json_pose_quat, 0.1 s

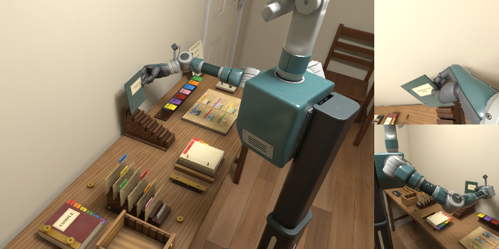R 689 -8 241, -23 91 -35, 97 22 -8, 0, tips 14 39 124, 23 53 125, 6 53 124, -10 42 56, -22 42 51. Base. Camera -276 758 955, 53 -60 -60, -70 -71 9
{"arm": {"position": [0.689, -0.008, 0.241], "rotation": [0.466, -0.530, -0.627, -0.331], "gripper": 0.000, "thumb": [0.014, 0.039, 0.124], "index": [0.023, 0.053, 0.125], "middle": [0.006, 0.053, 0.124], "ring": [-0.010, 0.042, 0.056], "little": [-0.022, 0.042, 0.051]}, "base": [0.000, 0.000, 0.000]}

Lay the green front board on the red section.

{"arm": {"position": [0.670, -0.014, 0.242], "rotation": [0.502, -0.568, -0.595, -0.268], "thumb": [0.016, 0.052, 0.120], "index": [0.023, 0.048, 0.123], "middle": [0.006, 0.049, 0.123], "ring": [-0.010, 0.042, 0.057], "little": [-0.021, 0.042, 0.051]}}
